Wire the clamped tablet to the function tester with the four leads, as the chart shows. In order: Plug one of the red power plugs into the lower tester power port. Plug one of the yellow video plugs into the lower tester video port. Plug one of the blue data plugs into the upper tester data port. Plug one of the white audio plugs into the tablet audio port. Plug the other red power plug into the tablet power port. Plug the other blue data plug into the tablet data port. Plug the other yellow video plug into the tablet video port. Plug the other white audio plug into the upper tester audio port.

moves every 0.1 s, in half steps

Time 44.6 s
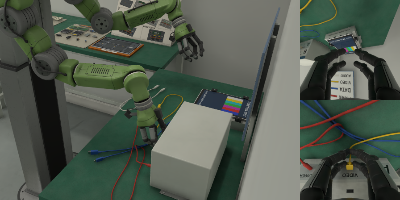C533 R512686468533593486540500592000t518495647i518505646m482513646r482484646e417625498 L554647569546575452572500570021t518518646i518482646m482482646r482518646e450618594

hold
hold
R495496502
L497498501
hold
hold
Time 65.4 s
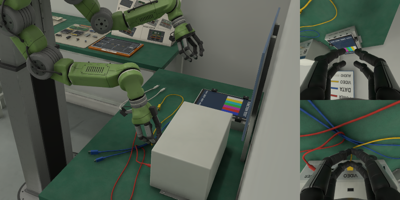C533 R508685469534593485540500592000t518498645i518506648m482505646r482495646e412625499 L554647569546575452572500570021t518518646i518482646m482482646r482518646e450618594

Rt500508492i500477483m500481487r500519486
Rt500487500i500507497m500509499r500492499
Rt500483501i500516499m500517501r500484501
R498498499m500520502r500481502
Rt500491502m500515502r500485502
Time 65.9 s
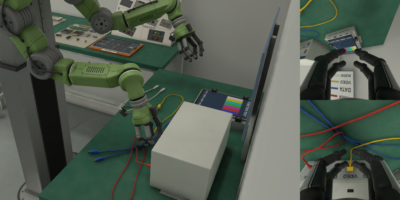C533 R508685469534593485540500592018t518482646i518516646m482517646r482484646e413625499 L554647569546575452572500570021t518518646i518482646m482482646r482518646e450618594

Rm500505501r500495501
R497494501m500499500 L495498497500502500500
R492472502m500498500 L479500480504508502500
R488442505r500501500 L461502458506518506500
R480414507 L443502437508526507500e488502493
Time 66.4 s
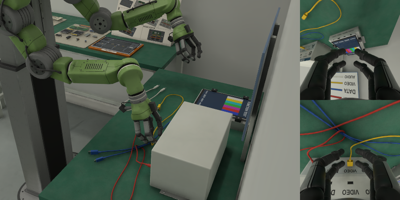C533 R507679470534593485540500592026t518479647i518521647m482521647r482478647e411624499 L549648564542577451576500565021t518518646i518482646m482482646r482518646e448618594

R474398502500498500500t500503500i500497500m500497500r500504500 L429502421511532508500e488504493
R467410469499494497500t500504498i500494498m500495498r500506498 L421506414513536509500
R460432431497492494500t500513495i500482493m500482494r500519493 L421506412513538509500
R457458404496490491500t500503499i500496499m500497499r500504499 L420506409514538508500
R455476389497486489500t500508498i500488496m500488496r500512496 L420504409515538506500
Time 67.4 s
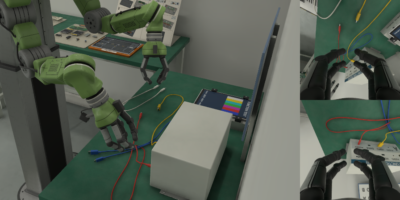C533 R487654426552585489521500598019t518483646i518518647m482517647r482483647e408621490 L506651517502593463600499503021t518518646i518482646m482482646r482518646e447616586

R454482387496488486500 L419506411515538501500
R456482388497488489500 L419510411516538500500
R455484389497488489500 L419514411515536497500
R458484393498488487500 L421522412514536496500
R460484401498490487500 L421530414514536496500
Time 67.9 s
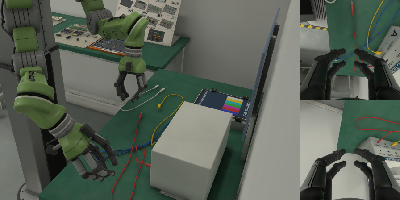C533 R475649394563578496508499600020t518482647i518518647m482518647r482482647e410615469 L484656492494598479595499468021t518518646i518482646m482482646r482518646e451613571

R467486423498492492500 L422540417514534496500
R476488448498494495500 L425546421512532495500
R488492475 L427552424511532492500
L429554425509532491500
L432554429507530492500
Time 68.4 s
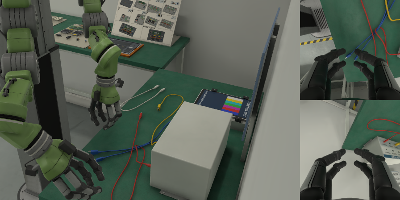C533 R470647381567574499503499600020t518482647i518518647m482518647r482482647e410610457 L466668472495600493582500442021t518518646i518482646m482482646r482518646e449608549

R500496504 L437550432507528492500
L450540446504522493500
L465526463501516494500
L482512483499508497500
L495502497498502499500
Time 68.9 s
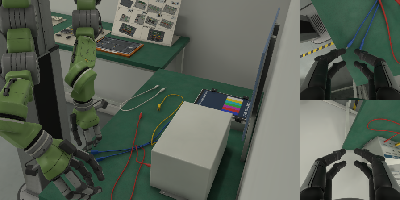C533 R470647381567575498503500600020t518482647i518518647m482518647r482482647e410610457 L452679457500600501568500426021t518518646i518482646m482482646r482518646e444600532

Re500512496 Le499496497
hold
hold
hold
hold
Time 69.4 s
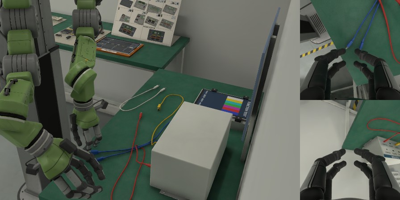C533 R470647381567574498503500600020t518482647i518518647m482518647r482482647e410612457 L452679457500600500568500426021t518518646i518482646m482482646r482518646e444600532

hold
hold
hold
hold
hold
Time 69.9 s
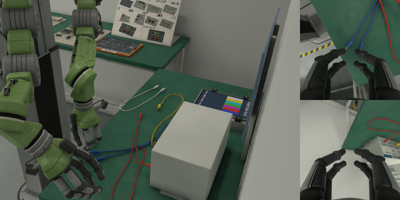C533 R470647382567575498503500600020t518482647i518518647m482518647r482482647e410612457 L452679457500600500568500426021t518518646i518482646m482482646r482518646e444600532

R500498504 L502496505
hold
hold
hold
L496500507500514500500
L494500511500528500500
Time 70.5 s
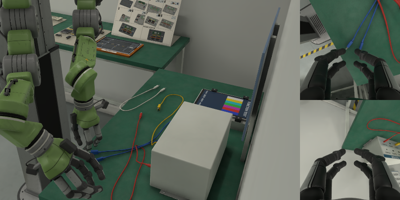C533 R470647382567575498503500600020t518482647i518518647m482518647r482482647e410612457 L452679457500600500564500423021t518518646i518482646m482482646r482518646e444601533

L495498513500542500500
L494498515500552500500
L493500517500552500500
L494500515500550500500
L495500513500540500500
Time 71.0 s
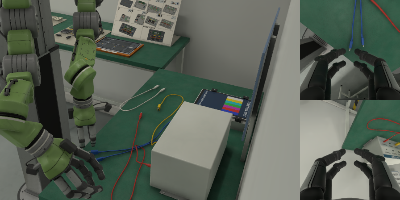C533 R470647382567575498503500600020t518482647i518518647m482518647r482482647e410612457 L451679461500600500524500403021t518518646i518482646m482482646r482518646e443604537

L496498507500528500500
L497498505500514500500
L498498504500504500500
hold
hold
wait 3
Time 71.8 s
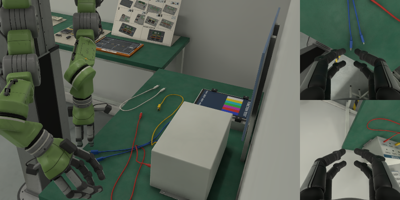C533 R470647382567575498503500600020t518482647i518518647m482518647r482482647e410612457 L451679461500600500511500401021t518518646i518482646m482482646r482518646e443605538

L500518504
L498536504
L499536502
L499528502498502499500
L499526502
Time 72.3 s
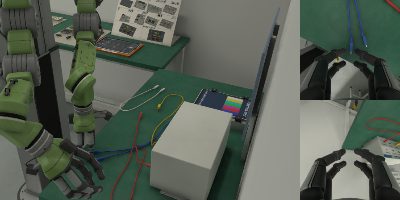C533 R470647382567575498503500600020t518482647i518518647m482518647r482482647e410612457 L451687461500600500511500401021t518518646i518482646m482482646r482518646e443605536

L498524504
L500512504
hold
hold
Lt500498500i500503500m500502500r500498500
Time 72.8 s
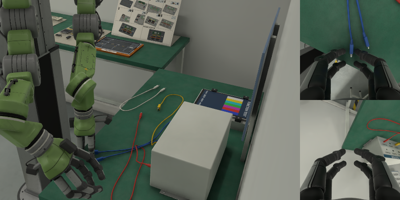C533 R470647382567575498503500600020t518482647i518518647m482518647r482482647e410612457 L451690461500600500510500401020t518518646i518482646m482482646r482518646e443605536

Lt500496500i500505500m500504500r500495500
Lt500496500m500504500
Lt500496500i500505500m500504500r500495500
Lt500496500i500505500m500505500r500495500
Lt500496500i500505500r500495500
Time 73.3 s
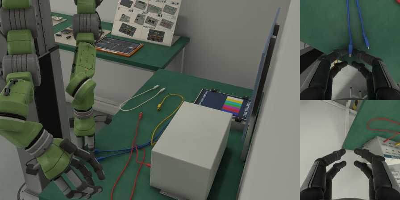C533 R470647382567575498503500600020t518482647i518518647m482518647r482482647e410612457 L451690461500600500510500401008t518512646i518488647m482488646r482511647e443606536

Lt500496500i500505500m500505500r500495500
Lt500501500i500500499m500505500r500495500
Lm500505500r500495500
L498500504i500500499m500505500
Lt500493498i500509497m500507497r500493497
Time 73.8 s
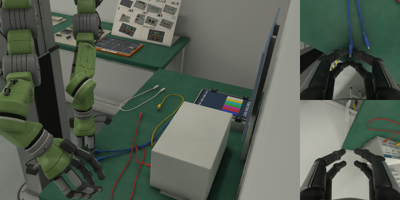C533 R470647382567575498503500600020t518482647i518518647m482518647r482482647e410612457 L451691461500600500510500401008t518513647i518489646m482493647r482506647e443606536

L499498502t500482492i500524489m500521488r500479487
Lt500474486i500535479m500533477r500467476
Lt500473484i500537476m500535475r500465474
Lt500473484i500536476
hold
hold
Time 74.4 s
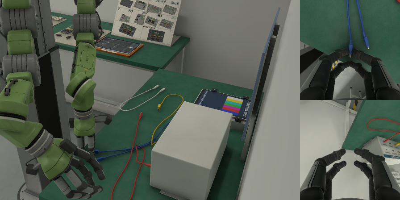C533 R470647382567575498503500600020t518482647i518518647m482518647r482482647e410612457 L451691461500600500510500401002t518510646i518492645m482495645r482504645e443605535

Rt500496500i500503500m500504500r500496500 L498488504
L498478504
Ri500503500m500503500 L498466504
L501458503500496500500
Re501496498 L510450510504482502500e506500506
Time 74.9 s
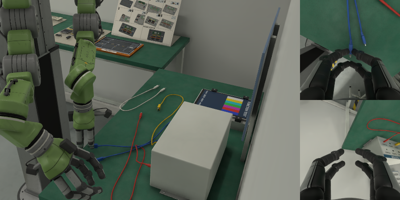C533 R470647382567574498503500600027t518478647i518521647m482521647r482478647e410612457 L451683462500600500514500401002t518510646i518492645m482495645r482504645e443606537

L522448519506464501500
L533460523508448502500
L539476528509436505500
L542484532511432506500
L542484532511434506500
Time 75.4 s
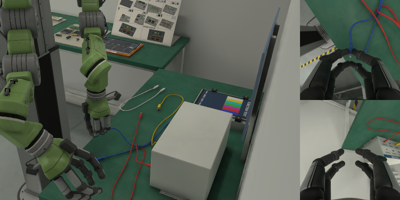C533 R470647382567575498503500600027t518478647i518521647m482521647r482478647e410611457 L459675467495600505558507419002t518510646i518492645m482495645r482504645e448605540

L541484529508434507500
R501498507 L540484531507434508500
R505500532505500503500 L540484531505434507500
R514502562511500506500 L542484532505434507500
R522504589517500507500 L541484534504434509500e524502522
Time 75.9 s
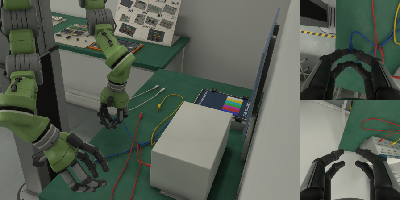C533 R473648391565576502504494600027t518478647i518521647m482521647r482478647e410613461 L472670476484599504595517475002t518510646i518492645m482495645r482504645e455603545

R528506608520500509500e506520551 L541484534501434510500e521504528
R529508618522498510500e505524553 L541486534501434510500e520504531
R532512622525498509500 L541486534501434512500
R532510622525498509500 L545486534497434514500
R530510621527496510500 L548488537494436515500
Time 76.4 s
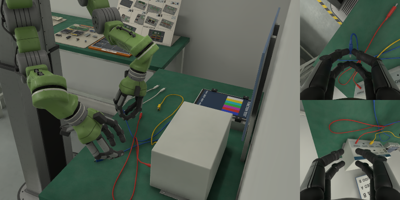C533 R481651423557580519505474596027t518478647i518521647m482521647r482478647e411618477 L484667484474596489589528536002t518510646i518492645m482495645r482504645e460605556

R532510622527496510500 L554490543490438518500
R532510622525496509500 L558492548488438518500
R531510624525496509500 L564492550484438521500
R531510624525496509500 L565494553480440521500
R532510622526494507500 L565496553475442516500
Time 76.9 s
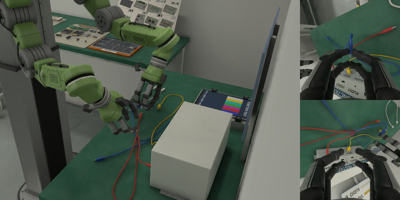C533 R490654457549578538505454588027t518478647i518521647m482521647r482478647e409619489 L501665496472586458548551572002t518510646i518492645m482495645r482504645e461609572

R532510622526494507500 L563496552475442513500
R530510621526494507500 L561494551474442511500
R530510621526494507500 L557496547476446507500
R529510618524494506500 L544498537480458503500
R527510610522494505500 L530498525486470501500
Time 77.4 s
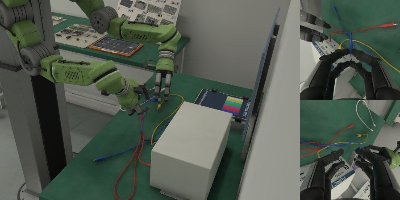C533 R498657490541571557505436577027t518478647i518521647m482521647r482478647e408620496 L516663507492572431508569572002t518510646i518492645m482495645r482504645e454614585

R521508587520494504500 L514498512493484501500
R515506560515496501500 L503498504
R508504532
R501500510503500499500
hold
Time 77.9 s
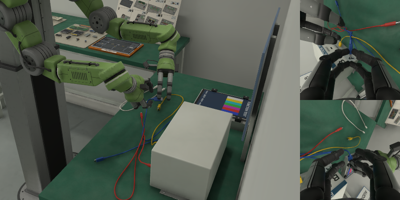C533 R501658501538567564505430571027t518478647i518521647m482521647r482478647e408621497 L518663508495571430504570571002t518510646i518492645m482495645r482504645e452615586

hold
hold
hold
hold
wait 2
R498500499 L496500498
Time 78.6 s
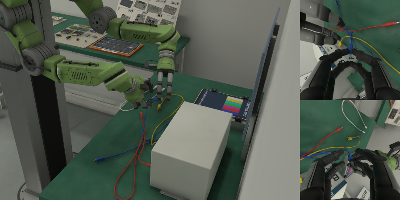C533 R501658501539566564505429571027t518478647i518521647m482521647r482478647e409621497 L518663508495571430504570571002t518510646i518492645m482495645r482504645e452615586

R496500498
hold
hold
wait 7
R507514517 Lt500470481i500540470m500538470r500462470
R512528532499500497500 Lt500468479i500543466m500541466r500459466
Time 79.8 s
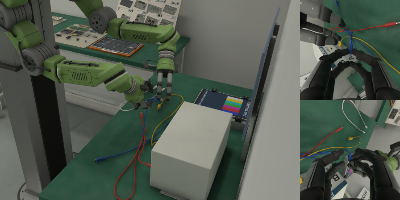C533 R501660502539567564505429571027t518478647i518521647m482521647r482478647e409621498 L518663508495571430504570571002t518510646i518492645m482495645r482504645e452615586

R514530533 Lt500467478i500544465m500542465r500458465
R513524525 Lr500458464
R508514515
hold
hold
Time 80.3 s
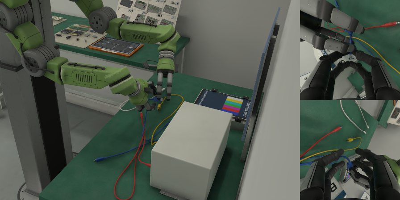C533 R504665508539566564504430571027t518478647i518521647m482521647r482478647e409622498 L518663508495571430504570571002t518510646i518492645m482495645r482504645e452615586

Rt500503500i500497500m500497500r500504500
Rt500505500i500495500m500495500r500506500
Ri500495500m500495500
Rt500505500i500495500m500495500r500506500
Rt500505500i500495500m500495500r500506500
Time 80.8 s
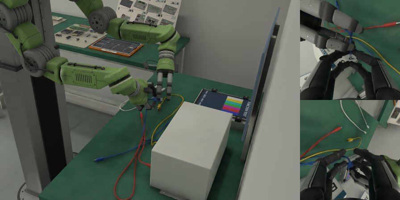C533 R504665507539566564504430571016t518484647i518516647m482516647r482484647e409622498 L518663508495571430504570571002t518510646i518492645m482495645r482504645e452615586

Rt500505500i500495500m500495500r500506500
Rt500505500i500495500m500495500r500501499
Rt500505500i500495500m500500499r500500499
Rt500505500i500494500m500500499
Rt500505500i500494500
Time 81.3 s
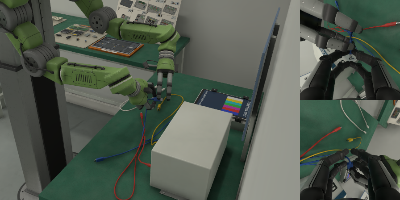C533 R504665507539566564504430571001t518491647i518509647m482515647r482484647e409622498 L518663508495571430504570571002t518510646i518492645m482495645r482504645e452615586

Rt500505500i500494500
Rt500505500i500494500
Rt500506499i500493499 Lt500474485i500536476m500534476r500466476
Rt500503499i500496498m500498500r500503499 Lt500491496i500514494m500513494r500487494
Rt500512494i500483491m500485494r500516494 Lt500501500i500500501m500500501r500500501
Rt500524486i500467478m500468484r500533483 Lt500501500i500499500m500499500r500501500
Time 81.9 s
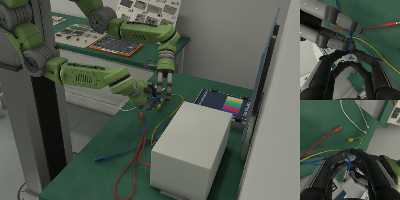C533 R504665507539566564504430571000t518495647i518506648m482513646r482486647e409622498 L518663508495571430504570571005t518512646i518491646m482493646r482506646e452615586

Rt500534476i500454462m500456469r500546468 Lt500501499i500498499m500499499r500501499
Rt500535474i500453458m500455465r500547464 Lt500501499i500498499m500499499r500501499
Lt500505500i500495500m500494500r500506500
Rm500455466 Lt500507500i500493500m500491500r500510500
Lt500505501i500494501m500491501r500510501
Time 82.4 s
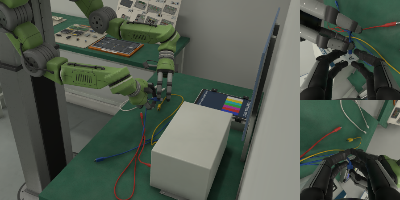C533 R504665507539566564504430571000t518497646i518505647m482512645r482487646e409622498 L518663508495571430504570571017t518518646i518484646m482487646r482513646e452615586

Lt500501501
hold
hold
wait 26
L499478522
L505458546501500498500
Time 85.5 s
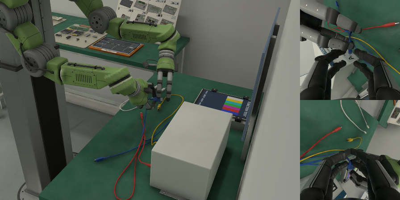C533 R504665507539566564504430571000t518497646i518505647m482512645r482487646e409622498 L518661510495571430505570571020t518518647i518482647m482483647r482517647e451615587

L519452570510504490500
R495498497498502499500 L537458588520508479500
R490498472484508500500 L551468596528512470500
R485496444470516502500 L558480595531514464500
R477496417456522506500 L560484594530516457500
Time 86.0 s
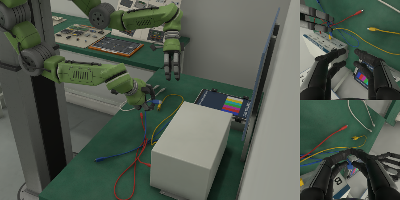C533 R503665501543573553509438578000t518497646i518505647m482512645r482487646e406622500 L529652533506582444524553581020t518517647i518482647m482483647r482517647e451612589

R472500396445528509500 L560486594527520453500
R470502384441530512500 L559486598523524449500
R471506382442530514500 L559486598520526447500
R477512392448526515500 L556488594515526447500
R487514407457522516500 L554490589511526449500
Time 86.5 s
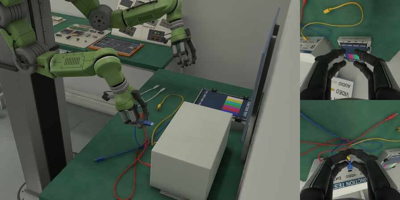C533 R495667469540592501535484592000t518497646i518505647m482512645r482487646e401622501 L546649559535582455560518578020t518517647i518482647m482483647r482517647e449615593

R503514431471516512500 L543492571507522458500
R519514456484508505500 L531494551503516470500
R529514472 L515494526502510483500
R528512481 L501496510
R517504489
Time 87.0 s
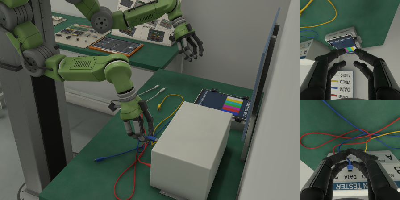C533 R501672457535593485542499591000t518497646i518505647m482512645r482487646e409622498 L554648570546574452572501569020t518517647i518482647m482483647r482517647e450618594

hold
hold
hold
R499500502
hold
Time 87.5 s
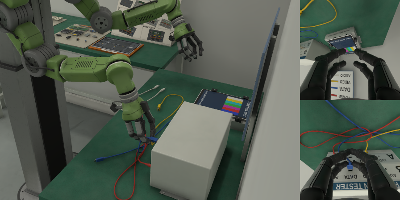C533 R501672456535593485542499591000t518497646i518505647m482512645r482487646e410622498 L553647571546574452572500570020t518517647i518482647m482483647r482517647e449618594

hold
R498498499
hold
hold
hold
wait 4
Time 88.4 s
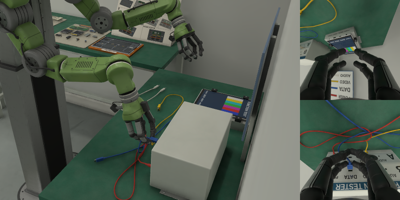C533 R501672456535593485542499591000t518497646i518505647m482512645r482487646e410622498 L554648570546574452572500570020t518517647i518482647m482483647r482517647e449618594

R506496497499500502500
R513496493498500504500
R513498493
R509502496
R506504497
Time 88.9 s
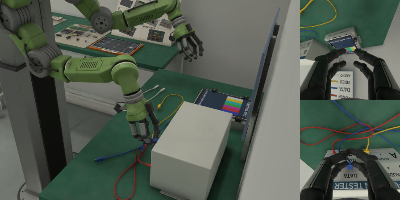C533 R504672455533593484542501591000t518497646i518505647m482512645r482487646e413622496 L554648570546574452572500570020t518517647i518482647m482483647r482517647e449618594

R505504498
R509498496
R512494495
R515494494r500546465
R515496494
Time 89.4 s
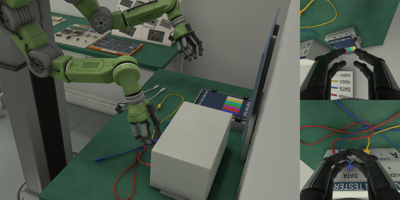C533 R505672454533593484542501591000t518497646i518505647m482512645r482487646e415621495 L553647571547574452572500570020t518517647i518482647m482483647r482517647e449618594

R515496492
R516494491
R518492492
R515496492
hold
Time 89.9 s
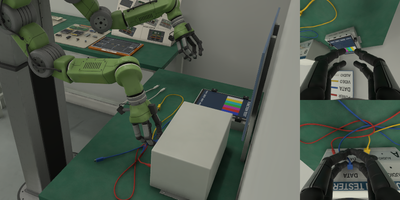C533 R507672454532593484542501591000t518497646i518505647m482512645r482487646e417621495 L553647571547574452572500570020t518517647i518482647m482483647r482517647e449618594

hold
hold
R506494497
R499494502
R496496503
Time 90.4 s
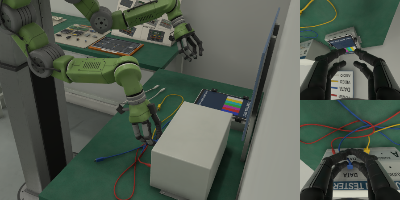C533 R506672454533593484542501591000t518497646i518505647m482512645r482487646e416621495 L554648570546574452572500570020t518517647i518482647m482483647r482517647e450618594

R494496503
R494496503
hold
hold
hold
hold
